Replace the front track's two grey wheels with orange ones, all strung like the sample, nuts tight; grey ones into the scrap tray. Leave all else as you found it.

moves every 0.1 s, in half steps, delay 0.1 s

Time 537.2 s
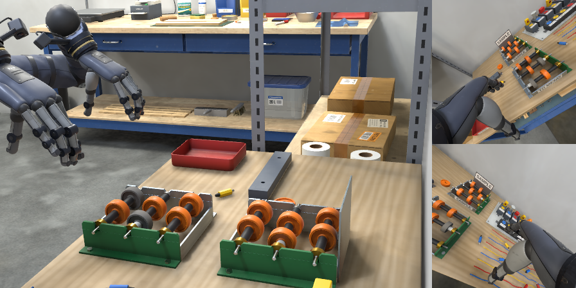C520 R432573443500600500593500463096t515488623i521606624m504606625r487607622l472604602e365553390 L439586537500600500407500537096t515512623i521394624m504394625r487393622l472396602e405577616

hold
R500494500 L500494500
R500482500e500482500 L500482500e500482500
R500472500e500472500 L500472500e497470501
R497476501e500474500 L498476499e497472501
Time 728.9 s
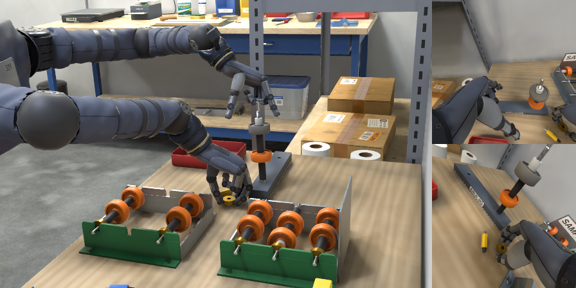C520 R501631520500600500600500504021t515529624i524565625m506564626r490543556l478541551e432564453 L518596561503589454400500494070t515512623i515398625m506457576r490460566l478461560e447565648

R500502500t500499500i500501500m500501500 L503476444493500497500t500489501
Rt500498500i500502500m500502500 L504476425491500496500t500488500i500507499e529492454
R499498497t500497500i500503500m500503500e503496503 L504484417492500494500t500489500i500509500
R498478499t500496500i500504500m500505500e502478501 L503494427t500488500i500512500
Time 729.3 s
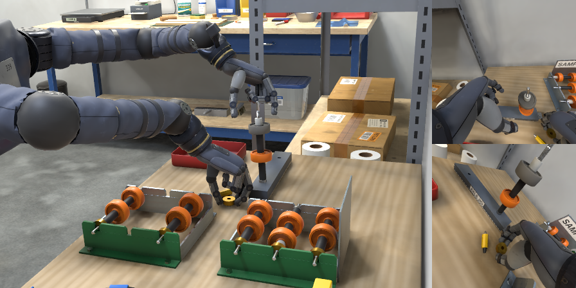C520 R502632520500600500600500504024t515527625i524566625m506565626r490543556l478541551e432564453 L519592550504586450400502494051t515499624i515410625m506456574r490460566l478461560e451565642

R500452500t500490500i500511500m500512499r500499502l501498502e501468498 L502504446496500498500t500488500i500511500
R499424497501506498500t500483500i500518500m500518499r500498506l500498505 L501506472t500490500i500511500
R494406493503514497500t500480499i500520500m500520499r500499504l500498505 Lt500491500i500505500
R477414464506524496500t500485500i500513500 Lt500491500i500506500
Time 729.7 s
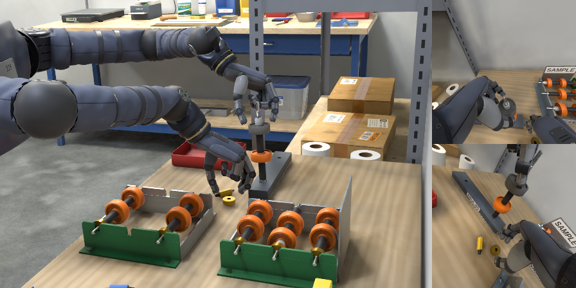C520 R502622519501600500600499502047t515517625i524579625m506578626r490542559l479540553e432558452 L520592538506585448400503495030t515485625i515424626m506457574r490460566l478461560e455565633

R457432429507532494500r500500502l501500502 L497498501t500493499i501511498m500500499r500500499l501500499
R444458403509534495500l501500502e441476420 Lt500499500i500503500m500500501r500499500
R436482391509532495500r500500502e428488414 Lt500494499i500507499m501500500
R434496391507530494500r500500502l500500502e419504415 Lt500500501i499497500m500500501r500500501
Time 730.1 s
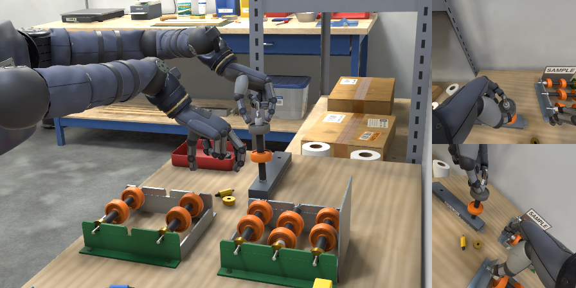C520 R494607506505600505598496480075t515502625i524591625m506591625r490541562l479539557e423551440 L520592538506585447400503495017t515476624i516433625m506457574r490460565l479461559e455565633

R434500391507528494500r500500502e411510419
R434502391507528494500r500500502e402506424 Lt500502500
R433504390508528497500t500501500
R434502391508530497500r500499501
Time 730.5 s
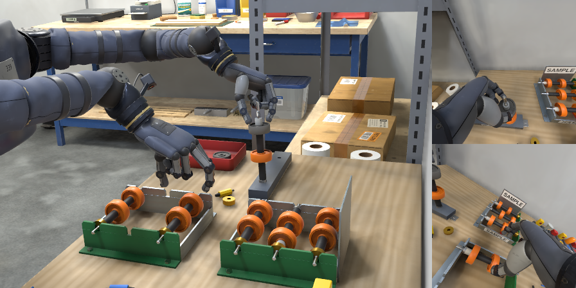C520 R480606482512599509591493459075t515502625i524592625m506591625r490541565l479539559e404552421 L520592538506585447400503495018t515476625i515431625m506457575r490460566l479461559e455565633

R434502391506530496500
R436500391507528494500r500499501
R435500393507528494500
R434500392506528496500
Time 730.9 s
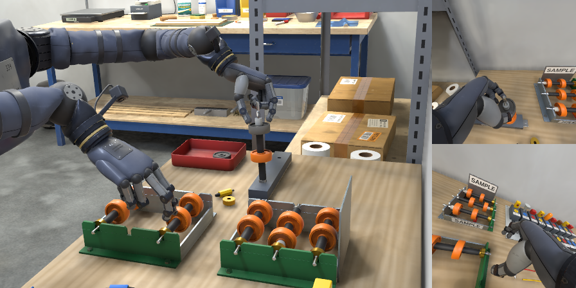C520 R465606457519598512579492439074t515502625i524592625m506591625r490540566l479539559e378556410 L520592538506585447400503495018t515476624i515430625m506457575r490460566l479461559e455565633

R435500393507528494500
R435504393507530494500
R435508393507530494500
R435514393507528494500
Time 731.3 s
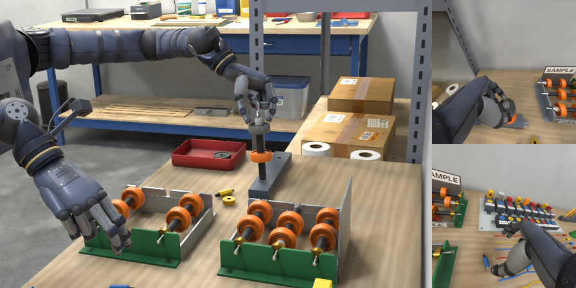C520 R451606433526596513563493423074t515502625i524592625m506591625r490540566l479539559e351559408 L520592538506585447400503495018t515476624i515430625m506457575r490460566l479461559e455565633

R435520393507528494500e410514522 Le498500499
R436530396507530494500e422516525
R439536399507530494500e435510524
R439542399506528496500e447506522
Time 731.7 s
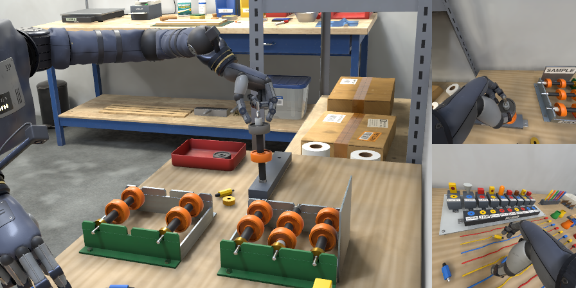C520 R437611409533594512544496410074t515502625i524592625m506591625r490540566l479539559e330561412 L520592538506585447400503495018t515476624i515430625m506457575r490460566l479461559e455565633

R440544402506528496500
R451538417506524496500
R463528440504518495500
R480514467501510498500
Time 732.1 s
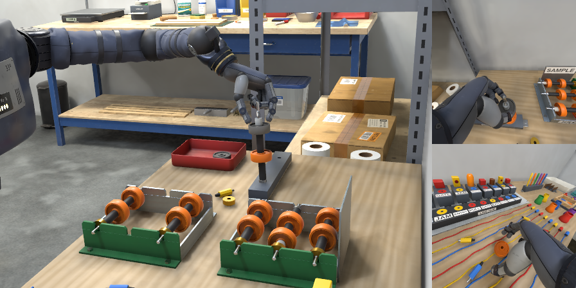C520 R425620388538592509525500403074t515502625i524592625m506591625r490540566l479539559e321562416 L520592538506585447400503494018t515476624i515430625m506457575r490460566l479461559e455565633

R493504490500504500500
hold
hold
hold
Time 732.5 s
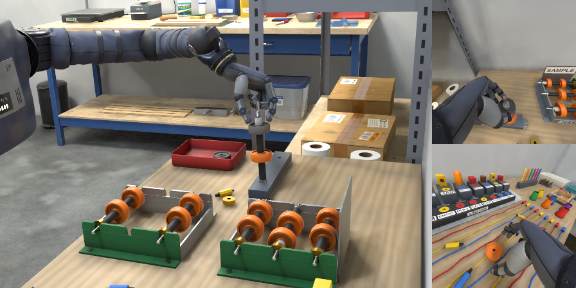C520 R423622383540591509520500402074t515502625i524592625m506591625r490540566l479539559e320562417 L520592538506585447400503494018t515476624i515430625m506457575r490460566l479461559e455565633

R514520502t500501500i499497500m501496501 L499500502t500497500i500502500
R526540505t500503500i499495500m501495501 L500500504500502500500t500495500i500503500
R524544506i500495500m500495500 Lt500495500
R514536504t500503500i500495500m500495500 Lt500496500i500503500
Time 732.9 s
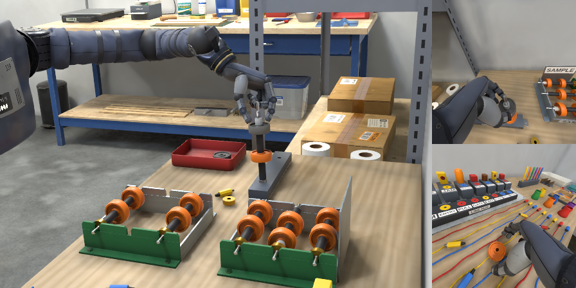C520 R425626384540591509520500402070t515503625i523589625m507588626r490540566l479539559e324562415 L520592538506585447400504495015t515474624i515432625m506457575r490460566l479461559e455565634

R504520502t500503500i500495500m500495500 Lt500496500i500503500
Rt500503500i500495500m500495500 Li500503500
Rt500503500i500495500m500495500 Lt500497500i500503500
R500502500500500500500t500503500i500495500m499495500 Lt500497500i500503500
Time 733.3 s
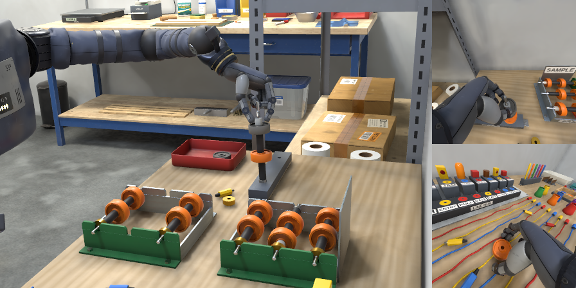C520 R427631384540591508520500402061t515507625i524582625m507583625r490540566l479539559e327562414 L520592539505585447400504495008t515469624i515435625m506457575r490460566l479461559e455565634

Rt500503500i500495500m499495500 Lt500496500i500504500
R499502502t500504500i500495500m500495500 L501498498i500504500
Rt500504500i500495500m500495500 L505496489505500502500t499501500i500502500
Rt500504500i500495500m500495500 L508490482513500506500t500497499i501503499m500500499r500500499
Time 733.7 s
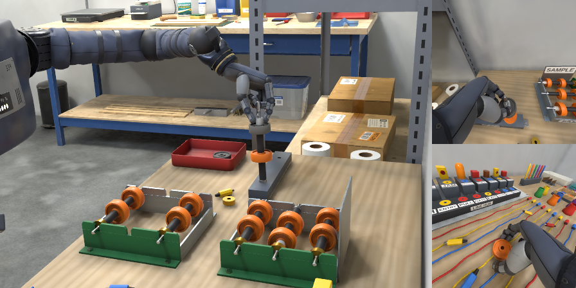C520 R427631384540591508520499402051t515511625i524576625m506578625r490540566l479539559e327562414 L520592538505585447400503495004t515466624i515438625m506457575r490460566l479461559e455565634

Rt500505500i500495500m500495500 L506472481513500506500t501492497i501507497m500500497r500500497l500499498
Rt500505500i500495500m500495500 L505456485509500504500t501488496i501509497l500500497
Rt500500499i500499500m500495500 L503444493m500500497r500500497l501500497
R499498502m499498500 L503438499t501490497m500500497r500500497l501500498
